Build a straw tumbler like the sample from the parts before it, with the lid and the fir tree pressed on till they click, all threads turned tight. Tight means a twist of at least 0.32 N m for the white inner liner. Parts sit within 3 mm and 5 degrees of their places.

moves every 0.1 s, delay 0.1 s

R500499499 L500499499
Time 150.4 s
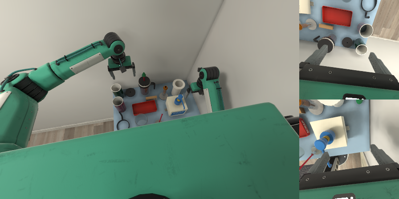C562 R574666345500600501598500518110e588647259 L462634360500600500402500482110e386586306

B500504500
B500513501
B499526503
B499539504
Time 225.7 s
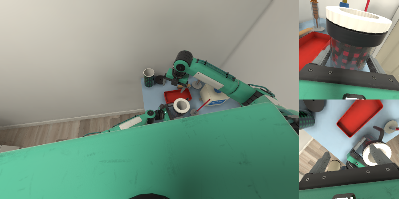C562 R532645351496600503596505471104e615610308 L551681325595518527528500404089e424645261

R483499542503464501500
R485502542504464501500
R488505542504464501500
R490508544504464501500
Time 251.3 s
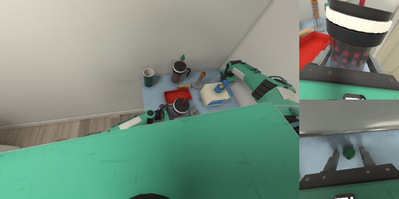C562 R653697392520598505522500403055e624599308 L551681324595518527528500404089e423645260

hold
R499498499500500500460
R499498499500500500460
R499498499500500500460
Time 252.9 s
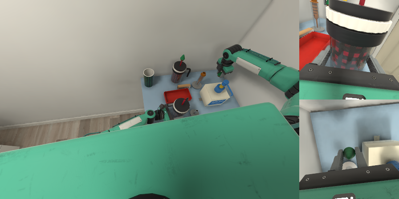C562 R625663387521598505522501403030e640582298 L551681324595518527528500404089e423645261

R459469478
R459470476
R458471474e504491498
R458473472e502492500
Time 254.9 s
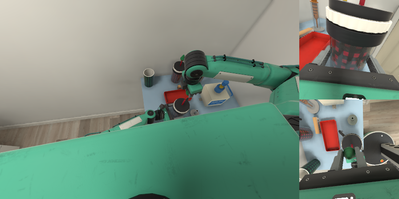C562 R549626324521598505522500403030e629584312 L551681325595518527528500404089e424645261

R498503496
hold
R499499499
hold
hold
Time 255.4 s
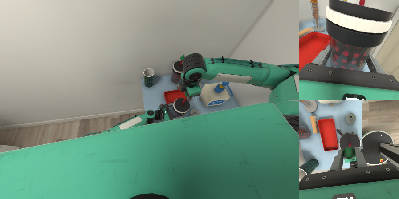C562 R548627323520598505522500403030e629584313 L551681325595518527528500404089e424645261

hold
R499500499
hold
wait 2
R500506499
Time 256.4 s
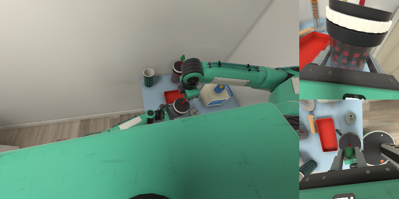C562 R548635323520598505522500403030e629587311 L551681325595518527528500404089e424645261

R499509498
R499505499
R499504499
hold
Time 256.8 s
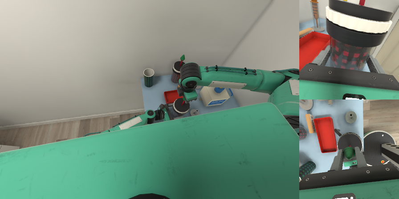C562 R548638323520598505522500403030e629588310 L551681325595518527528500404089e424645261

hold
hold
R500503499
R500507499
R500509499
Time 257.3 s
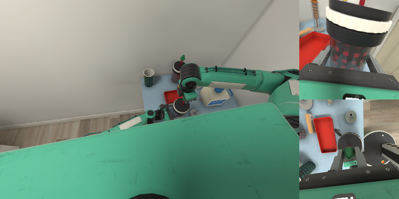C562 R548639323520598505522500403030e629588310 L551681325595518527528500404089e424645261

R499508498
R499511498
R500513499
hold
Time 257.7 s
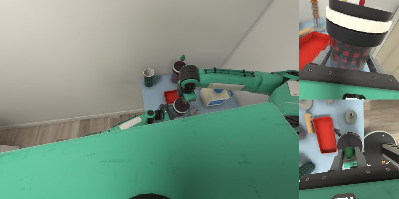C562 R548640324521598505522501403030e629589310 L551681325595518527528500404089e425645261

hold
R501508498
R501505498
R500502498
R500499498
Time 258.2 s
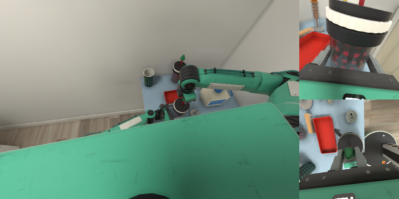C562 R549641324520598505522501403030e629589310 L551681325595518527528500404089e424645261

hold
hold
hold
R499498498500500499540 L499499499500500500521
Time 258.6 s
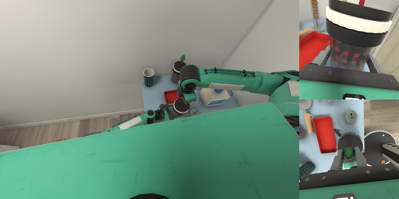C562 R548641324520598505522501403030e629589309 L551681325595518527528500404089e424645261

L498499499
R499497499
R499496499 L497498498
R499490499e500493504 L491497496
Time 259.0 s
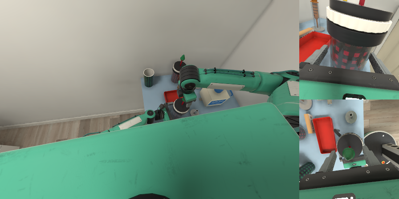C562 R548640323521598505522500403070e629589310 L551681325595518527528500404110e424645261

R499481499 L484496494
R499469499 L473495491
R498459498 L465493489
R499455499e500475513 L460492488
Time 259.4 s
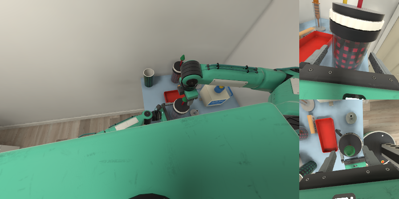C562 R548631323521598505522500403070e628584313 L542679322595518527528500404110e412644258

R499457499e500465515 L463492488
R499466499e500466513 L472494491
R499477499e500474509 L482496493
R500489499e500487504 L491497497
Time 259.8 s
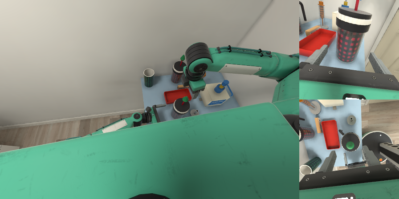C562 R549616324521598505522501403070e629574317 L530677318595518527528500404110e403642254

Re501497501 L497499499
hold
hold
R499499498500500500500
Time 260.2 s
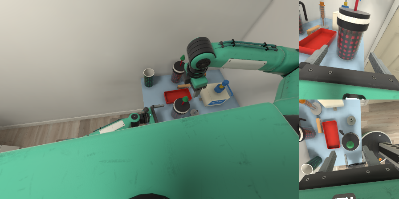C562 R549613324521598505522500403070e629570318 L527677318595518527527500404110e401642253

L499499499
hold
hold
hold
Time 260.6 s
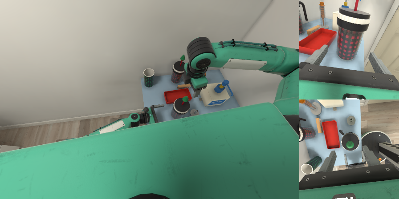C562 R549613323521598505522500403070e629570318 L527677318595518527527500404110e401642253

hold
hold
hold
hold
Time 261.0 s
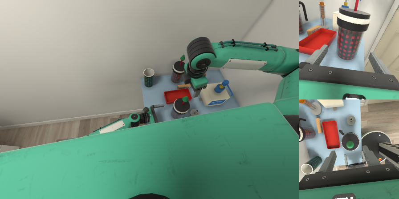C562 R549613323521598505522500403070e629570318 L527677318595518527527500404110e401642253

done
